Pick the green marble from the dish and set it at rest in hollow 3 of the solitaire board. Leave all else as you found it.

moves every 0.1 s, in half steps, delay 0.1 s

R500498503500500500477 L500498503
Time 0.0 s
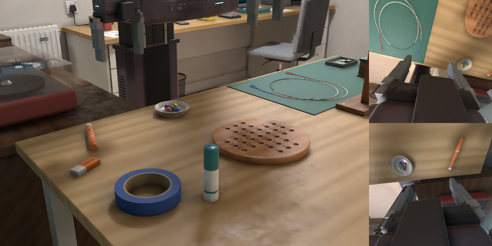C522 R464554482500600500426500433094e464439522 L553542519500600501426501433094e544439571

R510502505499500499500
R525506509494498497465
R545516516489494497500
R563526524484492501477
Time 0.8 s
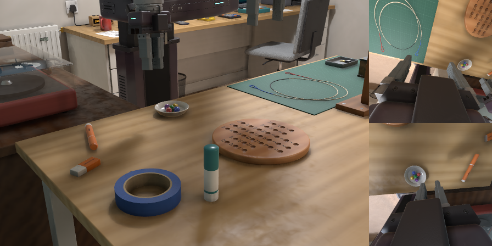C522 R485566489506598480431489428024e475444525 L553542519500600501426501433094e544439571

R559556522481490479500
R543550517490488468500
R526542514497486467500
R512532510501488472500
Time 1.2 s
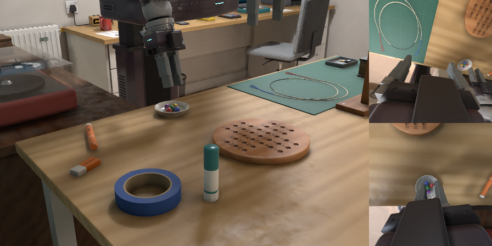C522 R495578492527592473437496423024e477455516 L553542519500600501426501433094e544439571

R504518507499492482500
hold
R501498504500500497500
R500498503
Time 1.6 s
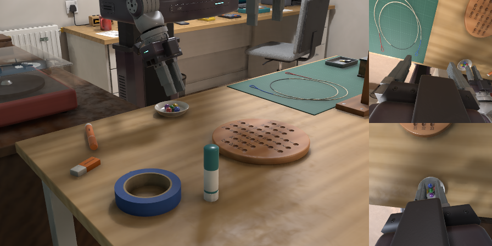C522 R495580492533591474438500421024e474458511 L553542519500600501426501433094e544439571

hold
hold
R500498503
hold
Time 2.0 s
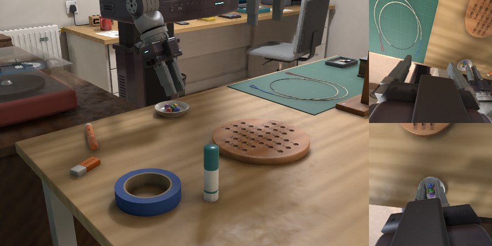C522 R495580492533591474438500422024e474458511 L553542519500600501426501433094e544439571

R501496507
hold
hold
R500500503
R503512500
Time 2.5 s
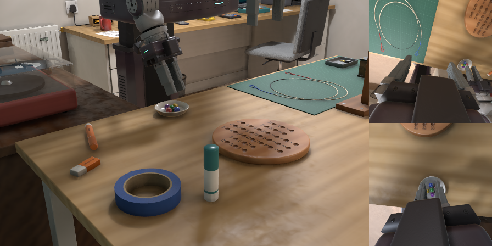C522 R495580493533591474438500422024e474458511 L553542519500600501426501433094e544439571

R509528498
R508536500
R506534500
R501526501
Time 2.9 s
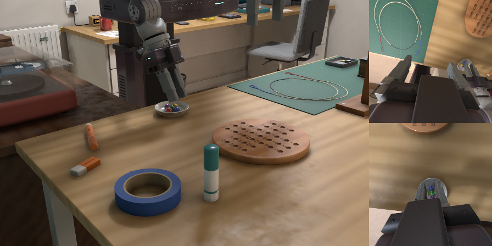C522 R496586492533591474438500421024e476465508 L553542518500600501426501433094e544439571

R498516504
R493510510
R490506512497500500500
R488504511493500493500
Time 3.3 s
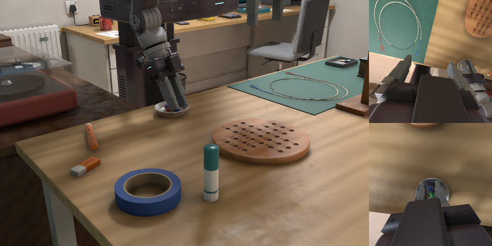C522 R496590493533591474438500421024e476469507 L553542519500600501426501433094e544439571

R488502511489500485500
R493500507487500482500
R498498504488500487500
R501498504493500493500
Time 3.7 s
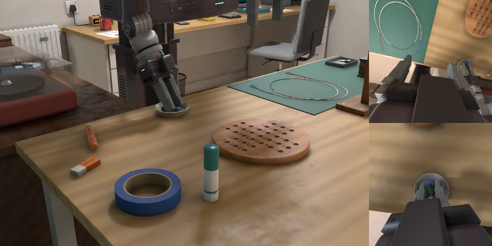C522 R494591494543584466438500421024e469474506 L553542519500600501426501433094e544439571

R501498504497500497500
hold
hold
R499498501500500500488
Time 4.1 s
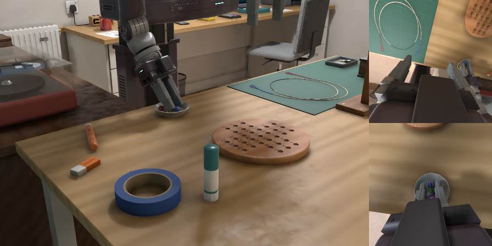C522 R494591495544583465438500421024e468474506 L553542519500600501426501433094e544439571

hold
R501498501
hold
R500496503500500500497
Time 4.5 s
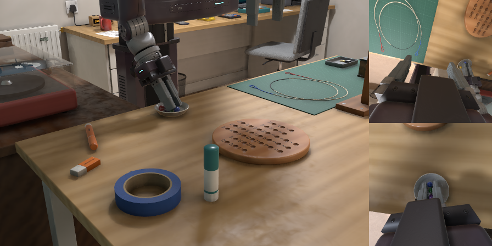C522 R494591494544583466438500421015e468474506 L553542519500600501426501433094e544439571

R500490503
R500482503
R501472501
R504464499
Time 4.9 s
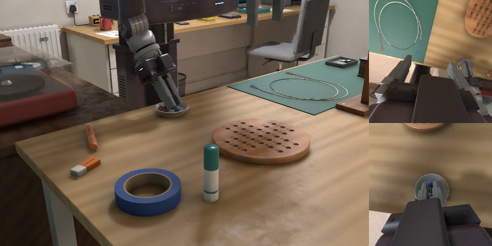C522 R494587494544583466438500421015e468471507 L553542519500600501426501433094e544439571

R506468495
R507476493
R506486497
hold
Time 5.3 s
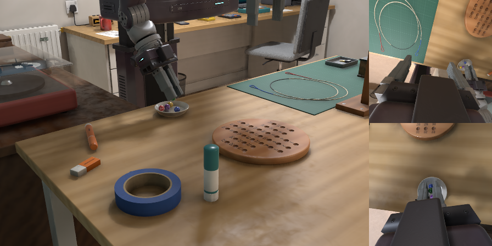C522 R495582493544583466438500421015e469465509 L553542519500600501426501433094e544439571

hold
R507494490497504503500
R518488478494508505500
R531484460493512510500
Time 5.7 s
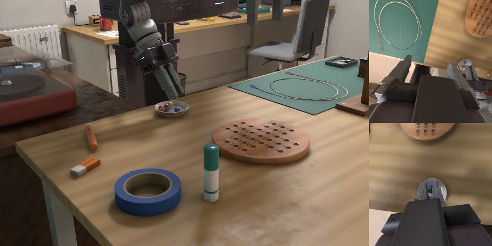C522 R496582491542583464437498423015e473464510 L553542519500600501426501433094e544439571

R542484445491516511500
R552484433488520511500
R558484427488520508500
R562484423491516502500
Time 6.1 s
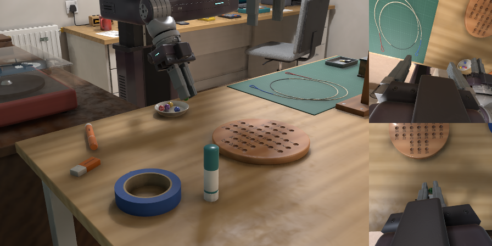C522 R508578476529583452427487433015e486462514 L553542519500600501426501433094e544439571

R562486423494512497500
R561490422496508493500
R563492420496508490500
R563494420498506489500
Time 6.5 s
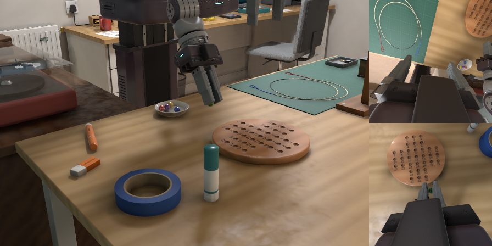C522 R521577461529580448422488439015e493465510 L553542519500600501426501433094e544439571

R563496420499506490500
R561498419499506490500
R561500422499506490500
R557502426498504491500
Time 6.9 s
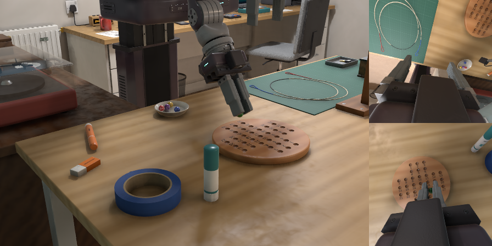C522 R535577444532578447418495443015e498473504 L553542519500600501426501433094e544439571

R552504433498502491500
R543508444499504493500
R531508455497504494500
R521508467497502497500
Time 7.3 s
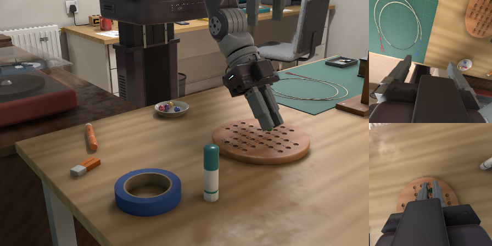C522 R546579430535576446416499445015e502482499 L553542519500600501426501433094e544439571

R512506481499502499500
R505502490
hold
hold
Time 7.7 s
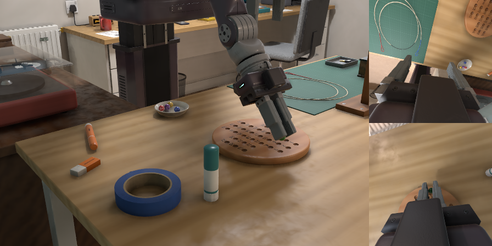C522 R549580426535575445416500446015e503486498 L553542519500600501426501433094e544439571

hold
hold
R500508508
R501518516
R501522516
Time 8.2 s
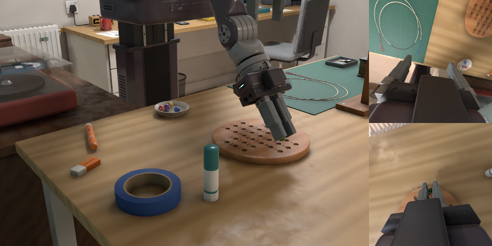C522 R549582427535575445416500446015e503487498 L553542519500600501426501433094e544439571

R502520511
R502518509
R501514507
R500508506
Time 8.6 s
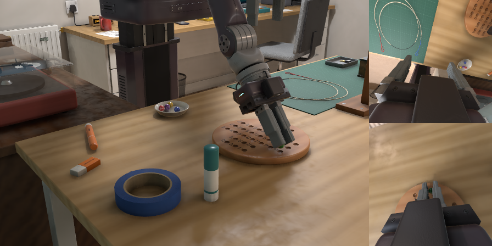C522 R549587429535575445416500446015e504490498 L553542519500600501426501433094e544439571

R500504503
hold
hold
R500500503500500500511
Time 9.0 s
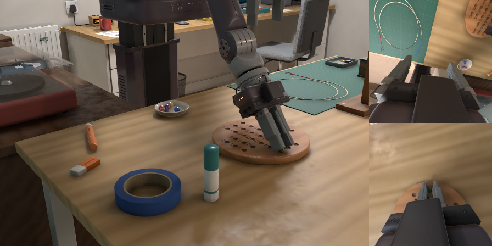C522 R549588429535575444416500446015e504491498 L553542519500600501426501433094e544439571

hold
R500498503
hold
R500494503
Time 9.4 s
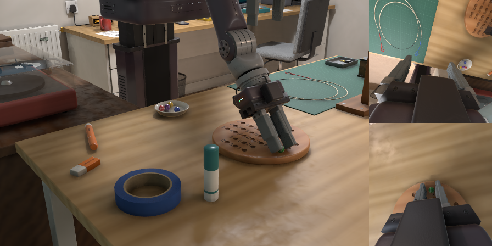C522 R549588429535575445416500446026e504491498 L553542519500600501426501433094e544439571

R500486503
R498474504
R495456507
R492444512500500500524
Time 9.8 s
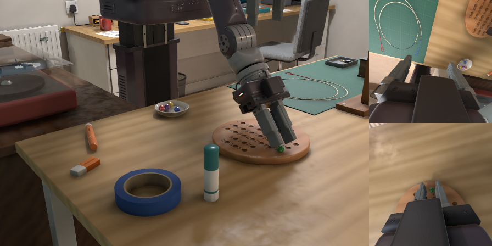C522 R549581430535575444416500446027e503486499 L553542519500600501426501433094e544439571

R488436522
R483436529
R482448533
R482462530
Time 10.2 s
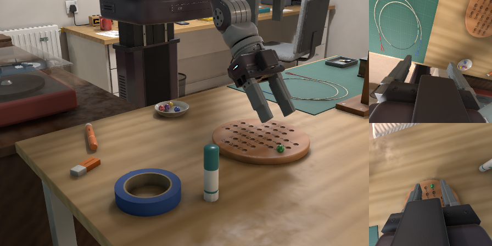C522 R546571435535575444416500446050e500473504 L553542519500600501426501433094e544439571

R486474524
R489484518
R494490511
hold
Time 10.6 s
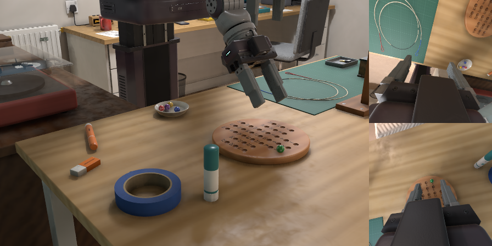C522 R543567438535575444416500446050e499468506 L553542519500600501426501433094e544439571

R500498503
hold
hold
hold
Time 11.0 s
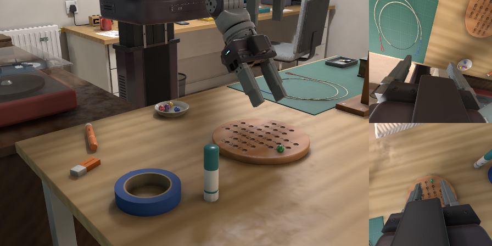C522 R543567438535575444416500446050e499468506 L553542519500600501426501433094e544439571

hold
hold
hold
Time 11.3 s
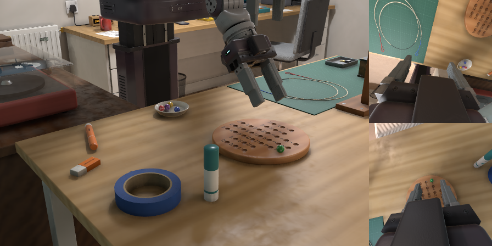C522 R543567438535575445416500446050e499468506 L553542519500600501426501433094e544439571

hold
hold
hold
hold
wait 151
done
